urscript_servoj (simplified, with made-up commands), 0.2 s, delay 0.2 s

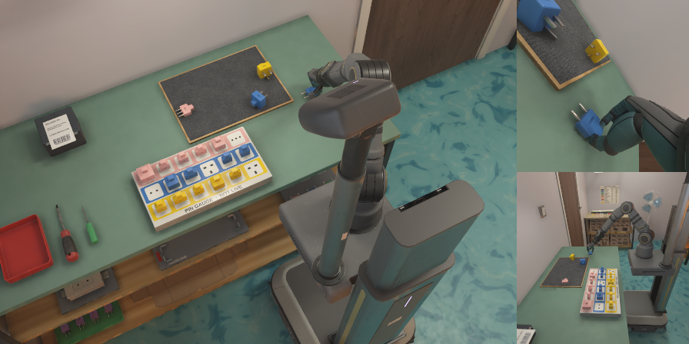R joints 30 33 12 110 43 1 -67, 531 -143 17, 0 -14 -99, 100 0 0, 6, tips 13 26 104, 13 52 105, 5 37 54. Torso joints 485. Base. Camera -456 517 1415, 48 -21 -85, -44 -90 -3
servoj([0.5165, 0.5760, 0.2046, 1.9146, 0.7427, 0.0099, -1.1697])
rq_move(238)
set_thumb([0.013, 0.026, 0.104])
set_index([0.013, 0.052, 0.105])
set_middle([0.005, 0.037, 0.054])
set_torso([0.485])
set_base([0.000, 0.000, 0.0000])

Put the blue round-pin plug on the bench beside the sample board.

servoj([0.5367, 0.5898, 0.2268, 1.9119, 0.7367, -0.0026, -1.1749])
rq_move(255)
set_thumb([0.014, 0.037, 0.101])
set_index([0.015, 0.041, 0.101])
